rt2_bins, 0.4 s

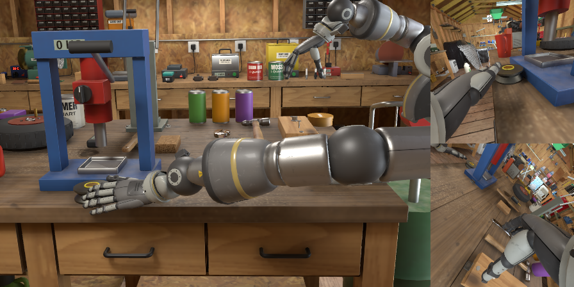R 554 -390 219, 0 0 -100, 100 0 0, 81, tips 13 -10 103, 18 89 104, 3 90 105, -11 90 102, -24 88 86. L 988 29 -5, 28 -60 -75, -96 -14 -25, 25, tips 47 -87 62, 22 -120 82, 3 -129 85, -15 -122 82, -33 -104 71. Camera 755 914 368, 4 -96 -26, -100 -4 -2

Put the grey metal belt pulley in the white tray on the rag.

0 128 128 128 128 128 128 0 128 128 128 128 128 128 128 128 128 128 128 128 128 128 128 144 112 126 127 128 128 177 128 128 128 128 128 128 128 128 128 128 128 128 128 128 128
